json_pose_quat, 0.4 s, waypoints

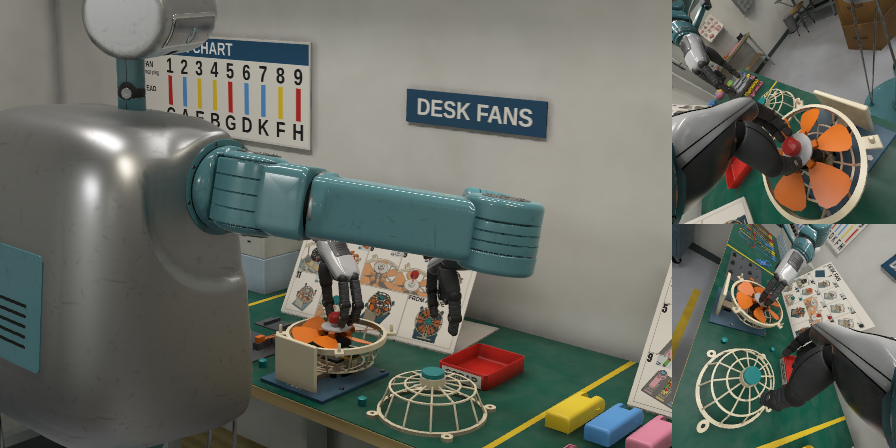R 471 -236 968, 0 0 -100, 54 84 0, 44, tips 15 6 124, 16 87 125, 6 44 74. L 491 7 912, 0 1 -100, 27 96 1, 35, tips 15 -22 124, 24 -72 126, 7 -72 125. Base. Camera -754 -1112 1478, 72 65 -23, 67 -74 1
{"right": {"position": [0.471, -0.236, 0.968], "rotation": [0.000, -0.283, -0.959, -0.001], "gripper": 0.044, "thumb": [0.015, 0.006, 0.124], "index": [0.016, 0.087, 0.125], "middle": [0.006, 0.044, 0.074]}, "left": {"position": [0.491, 0.007, 0.912], "rotation": [0.000, 0.135, 0.991, 0.006], "gripper": 0.035, "thumb": [0.015, -0.022, 0.124], "index": [0.024, -0.072, 0.126], "middle": [0.007, -0.072, 0.125]}, "base": [0.000, 0.000, 0.000]}

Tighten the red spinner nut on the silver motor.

{"right": {"position": [0.471, -0.237, 0.968], "gripper": 0.045}, "left": {"position": [0.492, 0.006, 0.913], "rotation": [-0.001, -0.171, 0.985, 0.003]}}
